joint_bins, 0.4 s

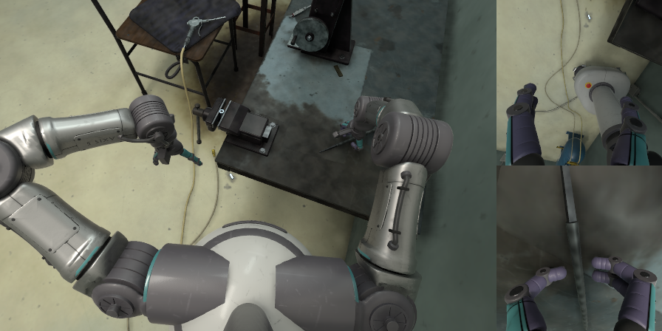R joints 118 8 -4 76 -6 -36 -32, 424 -257 3, 10 -7 -99, 88 46 6, 23, tips 0 -18 84, 8 17 85, -8 17 85. L joints 142 51 45 126 114 73 -31, 267 187 122, 0 0 -100, 0 -100 0, 83, tips 0 50 96, 8 -49 97, -8 -49 97. Torso joints 68. Camera 39 5 663, 39 3 -92, 8 -100 0

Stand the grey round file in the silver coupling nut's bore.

88 153 140 39 130 62 99 70 128 128 128 128 128 128 128 128 128 128 128 128 128 128 128 128 255 128 128 128 128 128 128 128 128 128 128
